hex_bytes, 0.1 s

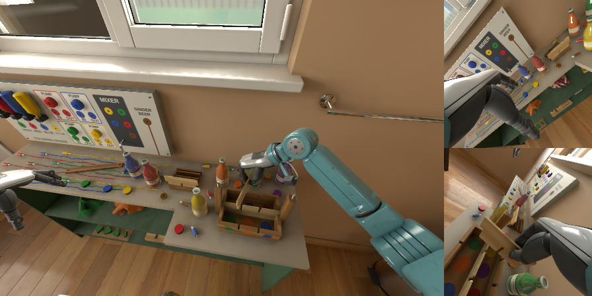R 89 469 334, -2 100 -2, -91 -1 42, 2, tips 15 37 125, 21 54 126, 4 54 125. L -463 398 217, 0 100 0, -14 0 -99, 96, tips 15 12 123, 21 -106 124, 4 -106 125. Base. Camera 640, 0 69 72, 100 0 0

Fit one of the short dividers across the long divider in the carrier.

8368108387F3805720FFF800800800800800800800800800800800800800800800000800800800800800800800800800800800800
